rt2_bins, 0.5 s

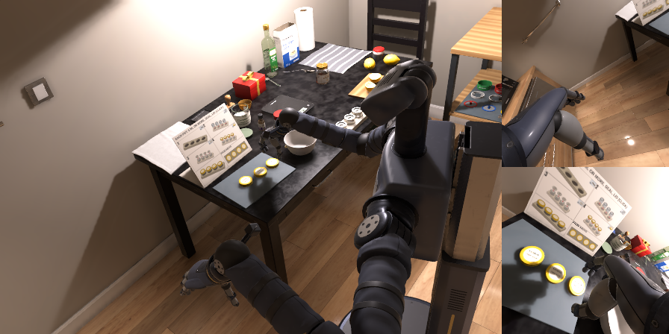R 587 -378 840, 0 0 -100, 90 -43 0, 66, tips 15 6 124, 24 87 125, 6 87 125, -10 40 66, -21 39 59. L 431 399 1028, 0 0 -100, -99 17 0, 96, tips 15 12 123, 21 -106 124, 4 -106 125, -13 -107 122, -28 -104 102. Base. Camera -2 894 1875, 38 -69 -61, -92 -37 -15

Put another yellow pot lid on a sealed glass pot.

0 183 198 112 128 128 147 78 128 128 128 128 128 128 128 128 128 128 128 128 128 128 128 128 128 128 128 128 128 0 128 128 128 128 128 128 128 128 128 128 128 128 128 128 128 128 128 128
